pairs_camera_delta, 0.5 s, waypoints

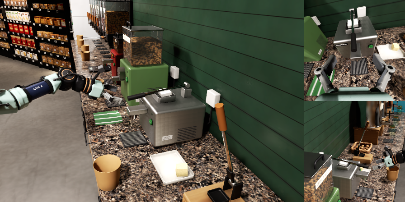R -145 -25 989, 83 26 49, 32 50 -80, 96. Camera 644, 3 -91 -42

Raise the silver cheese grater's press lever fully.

position x=+3 y=-4 z=+9 rotation rx=-0.1 ry=-0.7 rz=-1.5 grip=-40
